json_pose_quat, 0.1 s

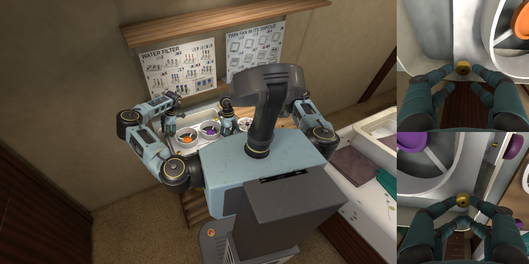R 409 -65 71, -22 -8 -97, 34 -94 0, 16, tips 19 -16 130, 19 17 131, -19 5 127, -19 -4 127. L 527 271 72, -7 30 -95, -97 -24 0, 30, tips 19 23 131, 19 -23 131, -19 -23 131, -19 23 131. Base. Camera -240 205 828, 69 -10 -72, -20 -98 -6
{"right": {"position": [0.409, -0.065, 0.071], "rotation": [0.019, 0.978, 0.169, -0.118], "gripper": 0.016, "thumb": [0.019, -0.016, 0.130], "index": [0.019, 0.017, 0.131], "middle": [-0.019, 0.005, 0.127], "ring": [-0.019, -0.004, 0.127]}, "left": {"position": [0.527, 0.271, 0.072], "rotation": [0.095, -0.777, 0.610, 0.122], "gripper": 0.030, "thumb": [0.019, 0.023, 0.131], "index": [0.019, -0.023, 0.131], "middle": [-0.019, -0.023, 0.131], "ring": [-0.019, 0.023, 0.131]}, "base": [0.000, 0.000, 0.000]}

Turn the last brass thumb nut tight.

{"right": {"position": [0.409, -0.066, 0.072], "rotation": [0.019, 0.979, 0.165, -0.117], "gripper": 0.001, "thumb": [0.020, 0.015, 0.111], "index": [0.010, -0.024, 0.104], "middle": [-0.019, -0.024, 0.104], "ring": [-0.019, 0.026, 0.103]}, "left": {"rotation": [0.094, -0.781, 0.606, 0.122], "gripper": 0.025, "thumb": [0.019, 0.017, 0.131], "index": [0.019, -0.018, 0.131], "middle": [-0.019, -0.017, 0.131], "ring": [-0.019, 0.017, 0.131]}}
